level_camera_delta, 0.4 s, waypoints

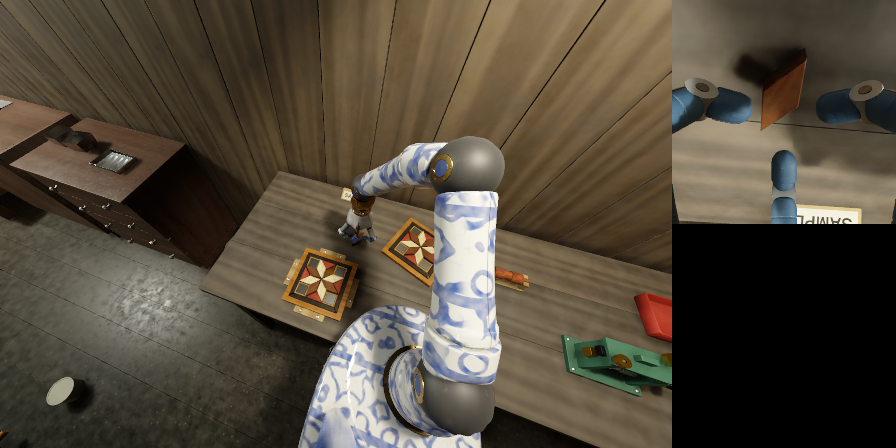R 81 737 450, 1 100 1, -73 0 69, 45, tips 0 -30 133, 26 15 133, -27 15 133. Base. Camera 1583, 0 83 56, 100 0 0

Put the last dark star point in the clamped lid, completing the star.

R500527499500499500499t500500500i500500500m500500500 B500500500
